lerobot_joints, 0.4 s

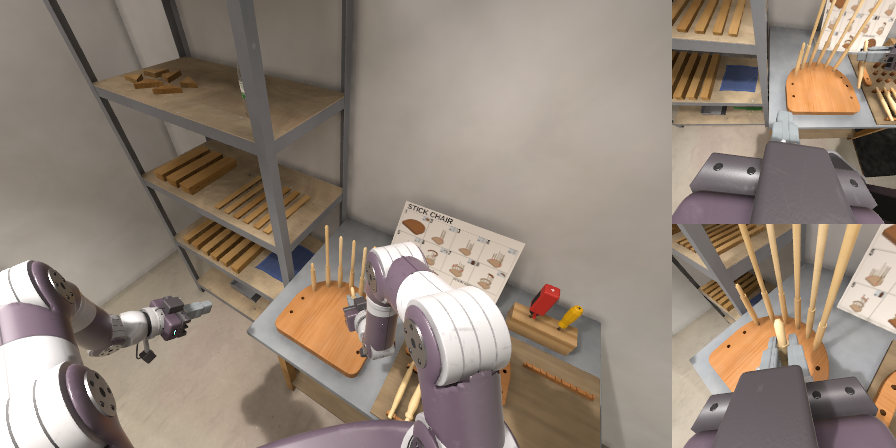R joints -1 36 67 82 0 -65 -2, 502 -179 987, 86 1 -51, 4 -100 4, 15. L joints 28 43 29 92 -93 -54 19, 511 224 1074, 50 -65 -57, -81 -59 -3, 0. Torso joints 894. Base. Camera 24 -17 1774, 71 -16 -69, -22 -98 0
{"right_j1.pos": -1.5, "right_j2.pos": 36.5, "right_j3.pos": 66.8, "right_j4.pos": 82.4, "right_j5.pos": 0.5, "right_j6.pos": -65.1, "right_j7.pos": -2.4, "right_grip.pos": 16, "left_j1.pos": 28.0, "left_j2.pos": 42.7, "left_j3.pos": 28.5, "left_j4.pos": 91.5, "left_j5.pos": -92.9, "left_j6.pos": -54.0, "left_j7.pos": 18.8, "left_grip.pos": 0, "t1.pos": 893.6, "forward.pos": 0.0, "left.pos": 0.0, "turn_left.pos": 0.0}

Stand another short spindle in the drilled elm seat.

{"right_j1.pos": -9.7, "right_j2.pos": 49.8, "right_j3.pos": 63.9, "right_j4.pos": 66.0, "right_j5.pos": 0.1, "right_j6.pos": -74.6, "right_j7.pos": -1.2, "right_grip.pos": 0, "left_j1.pos": 28.1, "left_j2.pos": 42.8, "left_j3.pos": 28.5, "left_j4.pos": 91.5, "left_j5.pos": -93.0, "left_j6.pos": -54.1, "left_j7.pos": 18.8, "left_grip.pos": 0, "t1.pos": 893.6, "forward.pos": 0.0, "left.pos": 0.0, "turn_left.pos": 0.0}
